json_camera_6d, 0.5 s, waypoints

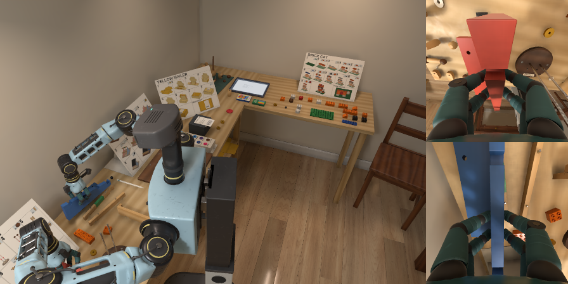R -611 264 1415, -2 77 63, 86 33 -38, 11, tips 19 -13 130, 19 14 131, -19 14 131, -19 -13 130. L -499 452 1076, 24 79 57, 23 -62 75, 11, tips 19 13 130, 19 -14 131, -19 -14 131, -19 13 131. Base. Camera 1212, 1 -77 -64
{"right": {"position": [-0.611, 0.264, 1.415], "rotation": [0.502, -0.541, 0.675, 0.865, 0.328, -0.380], "gripper": 0.011, "thumb": [0.019, -0.013, 0.130], "index": [0.019, 0.014, 0.131], "middle": [-0.019, 0.014, 0.131], "ring": [-0.019, -0.013, 0.130]}, "left": {"position": [-0.499, 0.452, 1.076], "rotation": [-0.943, 0.046, 0.331, 0.234, -0.617, 0.751], "gripper": 0.011, "thumb": [0.019, 0.013, 0.130], "index": [0.019, -0.014, 0.131], "middle": [-0.019, -0.014, 0.131], "ring": [-0.019, 0.013, 0.131]}, "base": [0.000, 0.000, 0.000]}

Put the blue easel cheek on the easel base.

{"right": {"position": [-0.584, 0.228, 1.324], "rotation": [0.955, -0.179, 0.237, 0.296, 0.610, -0.735], "gripper": 0.000, "thumb": [0.019, 0.015, 0.114], "index": [0.019, -0.027, 0.100], "middle": [-0.019, -0.027, 0.100], "ring": [-0.019, 0.027, 0.101]}, "left": {"position": [-0.519, 0.318, 1.032], "rotation": [-0.960, 0.273, 0.057, -0.133, -0.627, 0.767], "gripper": 0.000, "thumb": [0.019, -0.012, 0.116], "index": [0.019, 0.028, 0.098], "middle": [-0.019, 0.028, 0.098], "ring": [-0.019, -0.028, 0.100]}, "base": [0.000, 0.000, 0.000]}
